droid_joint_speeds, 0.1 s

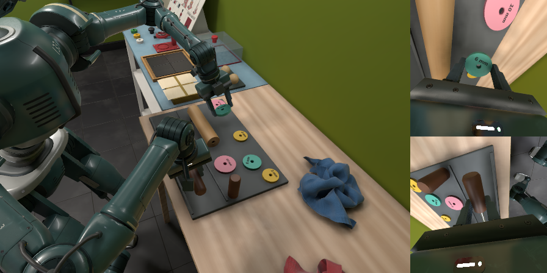R joints 72 29 -77 105 -106 82 -46, 447 -30 86, 12 25 -96, -86 -46 -22, 29. L joints 88 61 -97 109 70 -68 -2, 499 278 82, 34 -2 -94, 77 58 27, 57. Torso joints 358. Base. Camera 530 -461 655, -9 71 -70, 99 13 1

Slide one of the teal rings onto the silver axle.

[-0.07, 0.21, 0.04, 0.28, -0.25, -0.20, 0.13, 0.84, -0.09, 0.25, -0.01, 0.40, -0.54, 0.43, -0.16, 0.57, 0.000, 0.000, 0.000, 0.00]
